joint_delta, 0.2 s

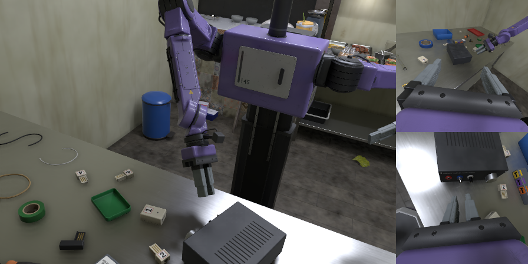R joints 129 3 29 101 141 0 -31, 563 18 77, 42 49 -77, 91 -26 32, 19. L joints 92 130 89 126 -9 -59 124, 383 402 258, 69 -66 -30, -69 -72 3, 94. Torso joints 753. Base. Camera 1171 274 645, -78 -38 -51, -47 88 7

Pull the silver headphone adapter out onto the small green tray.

R446441506416507508518500 L500501500501500500500500 B500500500
